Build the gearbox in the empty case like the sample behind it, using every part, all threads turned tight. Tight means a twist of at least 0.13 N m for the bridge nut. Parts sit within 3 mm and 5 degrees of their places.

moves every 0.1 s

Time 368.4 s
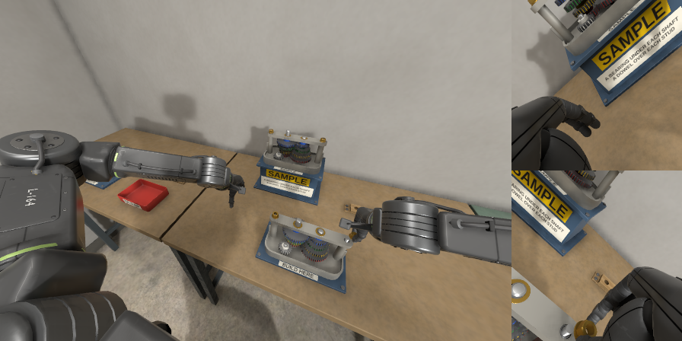C538 R568601311500600500538500593006t514525605i514549606m506537553r491535547l482535543e619535245 L486611354500600500470500405075t513504604i520417605m505417605r492466555l483467550e409544310

R492502505
R498503500500500500500
hold
R500500499
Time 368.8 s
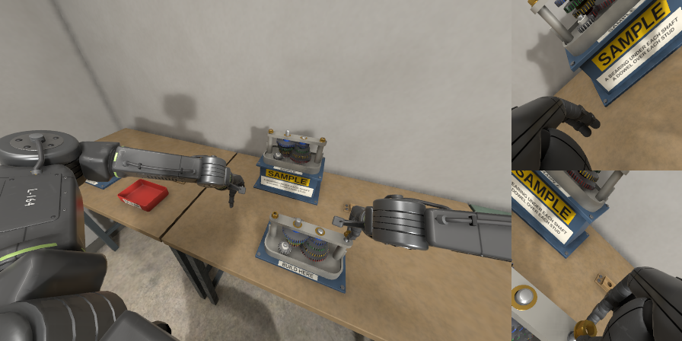C538 R566602312500600500538500593006t514525605i514549606m506537553r491535547l482535543e616534249 L486611354500600500470500405075t513504604i520417605m505417605r492466555l483467550e409544310

hold
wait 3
R501500498
R502500497
hold
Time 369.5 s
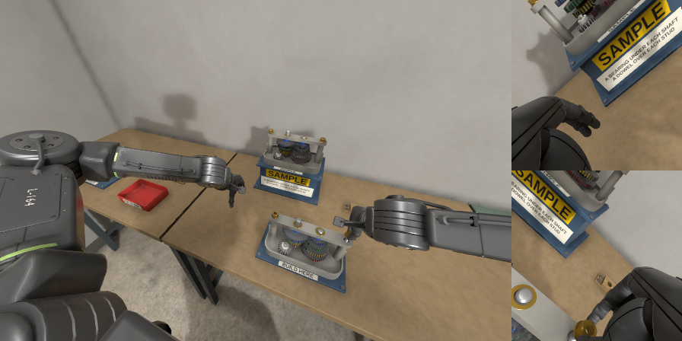C538 R567602312500600500538500593006t514525605i514549606m506537553r491535547l482535543e617534248 L486611354500600500470500405075t513504604i520417605m505417605r492466555l483467550e409544310

hold
hold
hold
R500504500
R500508500t500511497r500501500l500501500
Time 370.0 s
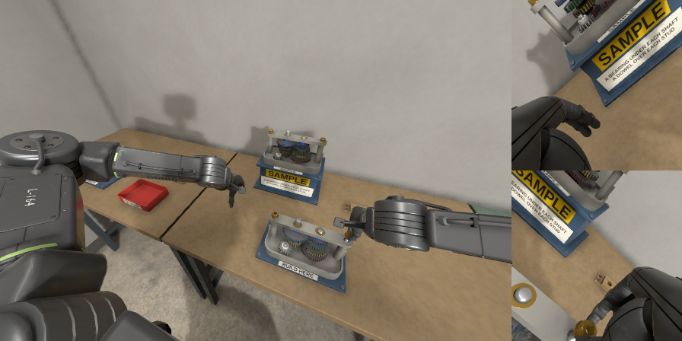C538 R567603312500600500538500593006t514525605i514549606m506537553r492536547l482535543e617534248 L486611354500600500470500405075t513504604i520417605m505417605r492466555l483467550e409544310

R500510500
R500509499501500501500
R500507498
R500505498
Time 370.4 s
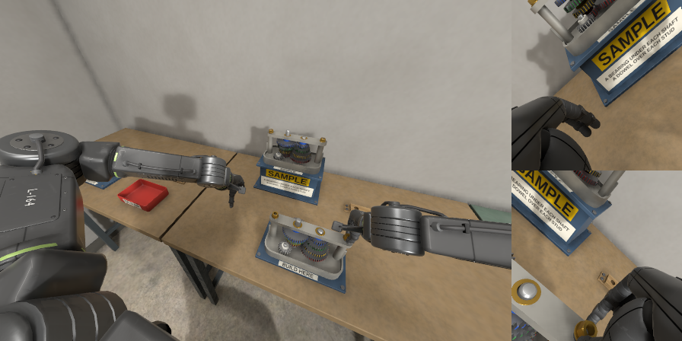C538 R567606312500600500538500593006t513525604i514549606m506537553r492536547l482535543e617537249 L486611354500600500470500405075t513504604i520417605m505417605r492466555l483467550e409544310

R500503498500500500500
hold
R499500498
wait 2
Lm500501500
Lt500501500i498498500m500512498
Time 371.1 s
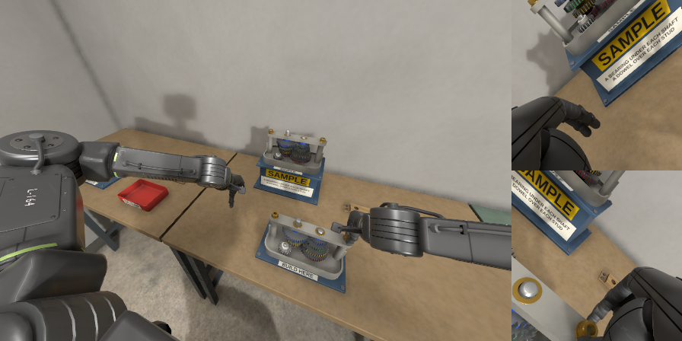C538 R567607312500600500538500593006t513525604i514550606m506537553r492536547l482535543e617537249 L486611354500600500470500405075t513504604i520417605m505417605r492466555l483467550e409544310

Rt503511497 Lt500503499i495496499m499534486
Lt500505499i494495499m500540470
Lt500505499i495496499m501531462
hold
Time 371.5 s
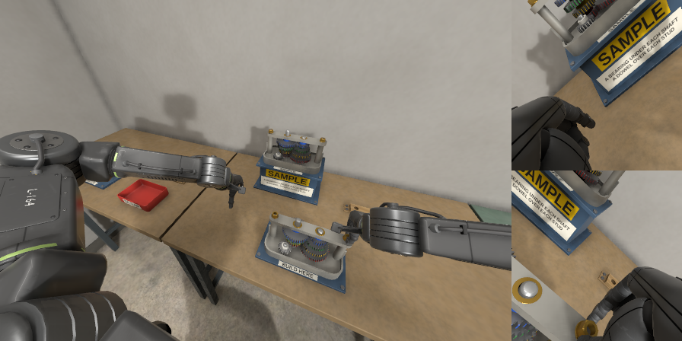C538 R567607312500600500538500593006t513525604i514550606m506537553r492536547l482535543e617537249 L486611354500600500470500405061t513509604i514411604m504459577r492466555l483467550e409544310

Lm501504487
Lm500501495
hold
Rt501505499i500494498 L501497497500498500500t500495501i499506501
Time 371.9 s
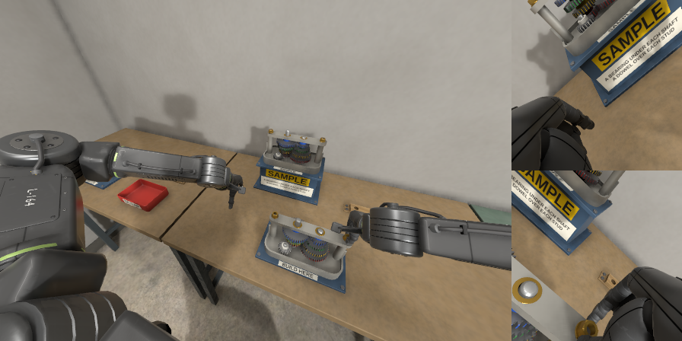C538 R567607312500600500538500593006t513525604i514550606m506537553r492536547l482535543e617537249 L486611354500600500470500405060t512510603i513412604m505463563r492466555l483467550e409544310

Rt499500500i500499500 L505494495500496500500t500489501i499511501
R500499498t500499500i500501500 L512487490500490500500t500488501i500512500
R500498498t500498500i500501500 L522480484500484500500t500488500
R501495499t501498500i500502500 L531475478500478500500t500489500i500508499
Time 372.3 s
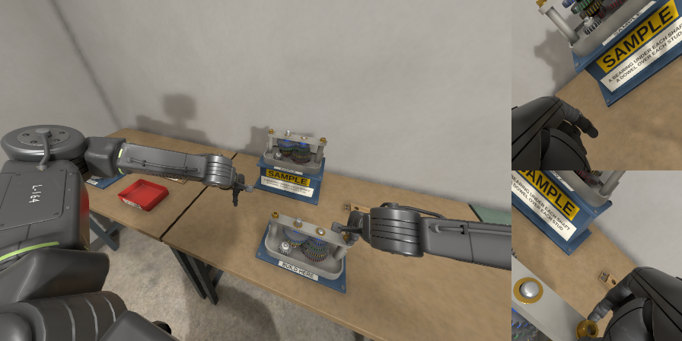C538 R567606312500600500538500593008t513524605i513553606m506537553r492536547l482535543e617537249 L490607351500600500481500402040t513498605i513426605m505464563r492466555l483467550e413542313

R501489499500499500500t500497500 L538474473500473500500t500488500i500511500e557469523
R501487499500494500500t500492500i500509499m500500502r500498502l500498502 L543478470500470500500t500488500i500512500e575452519
R500489498500485500500t500495500i500508499m500499506r500499503l500499502 L545483468500469501500t500499500i500502500e589440508
R500493498500475500500t500498500i500505499r500498506l500498504 L542489470500470501500t501491499i501510499m500500498r500500499l500500499e591444497
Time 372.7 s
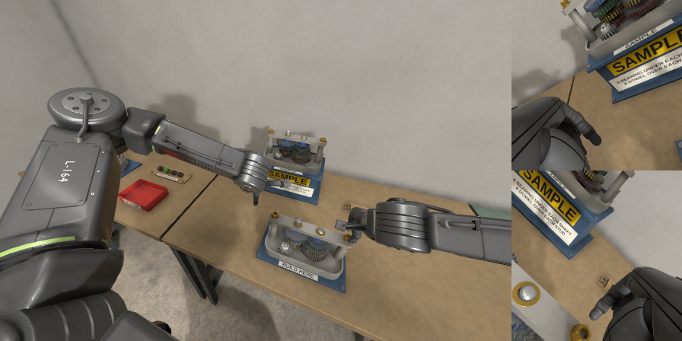C538 R566603312500600500531500595017t513518605i513559606m506537555r492535549l482534544e618535247 L504599341501600499516499401023t513485605i513437605m505464563r492466555l483467550e437527319

R501496498500465500500m500500505l500500503 L538494472501474501500t500499500i500503500m500499500r500501500l499500500e581458490
R500497499501459500500m500500504r500500503l500500502 L530499477501479500500t500497500m500500501e564474489
R500497499501456501500r500500502l500500501 L522502483500485500500t500495499i500505499m500500501l500499500e546487491
R499497500500455501500r500500502l500500501 L513502490499491500500t501484496i502516496m500500498r500499498l501499498e530493493
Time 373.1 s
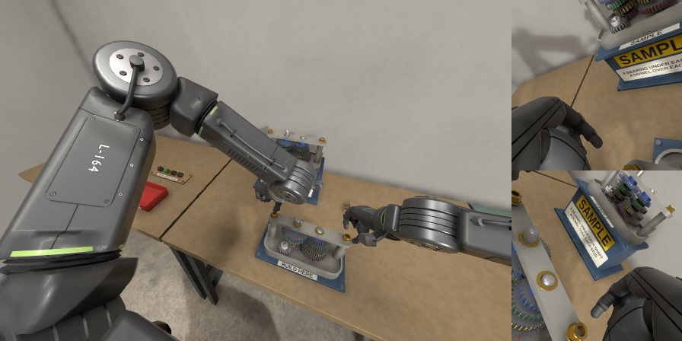C538 R566602312500600500484500599017t513519605i513560605m506536561r492534554l481534547e621536239 L516598333500600501543501410017t513482604i513441605m505464563r492467555l482467550e461515316

R499497500500454500500i499500500l500500501 L507502494499495500500t500497500i500502500m500500499r500499500l501500500e518494494
R498496501501454500500l501499502 Lt499504501i499493501m500500501r500500501e510496496
R499496500501454501500l501499502
R499496500501454501500 L499499499m500500501
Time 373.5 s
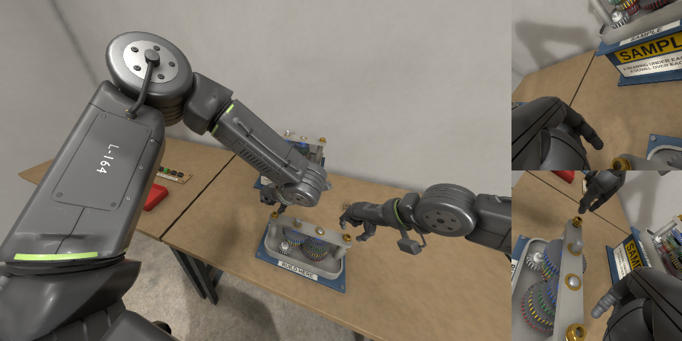C538 R567601312501600500433501575017t513519605i512560605m506536562r492534555l482533549e623537237 L518599331500600500547500412015t512480604i513441605m505464562r492466555l482467550e467513314

R499497499500454501500
R498497499500454501500
R498497499500454501500e491516525
R498497499501454500500
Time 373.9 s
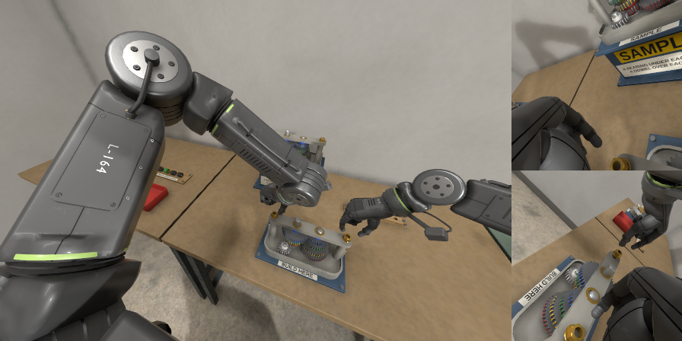C538 R567600312500600499404500527017t513519605i512560605m506536562r492534555l482533550e622546243 L518599331500600500547500412017t512481604i513440605m505463563r492466556l482467550e466513314

R498497499501455500500
R498497499500458500500e482502530
R498498499500463500500e480492529
R499498500500470500500e481486524
